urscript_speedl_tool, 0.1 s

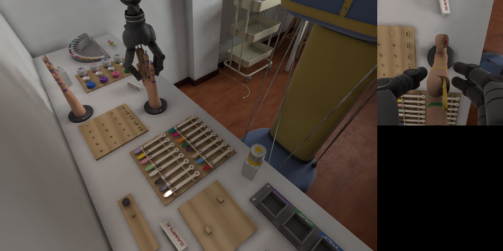R -180 414 642, -2 100 -2, 80 3 60, 45, tips 0 -35 177, 15 33 178, -15 33 178. Base. Camera 1365, -4 75 66, 100 5 0

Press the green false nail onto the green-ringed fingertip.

speedl(in_tool([-0.001, -0.003, -0.048, 0.00, 0.00, 0.00]), a=5)
rq_move(179)
set_thumb([0.000, 0.000, 0.000])
set_index([0.000, 0.000, 0.000])
set_middle([0.000, 0.000, 0.000])
set_base([0.000, 0.000, 0.00])
